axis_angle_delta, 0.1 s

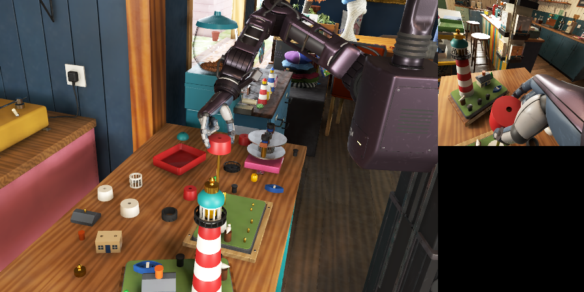R 436 14 265, -24 42 -88, 86 50 0, 32, tips 12 9 104, 13 69 106, 6 38 53, -9 35 47, -18 35 42. Base. Camera 440 832 652, 0 -90 -44, -100 -2 5

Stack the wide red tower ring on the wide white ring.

position: 0.0 -0.1 -4.4; gripper: 1.6; thumb: 0.1 1.5 -0.2; index: 0.1 -1.5 -0.2; middle: 0.0 0.0 0.0; ring: 0.0 0.0 0.0; little: 0.0 0.0 0.0
base: 0.0 0.0 0.0
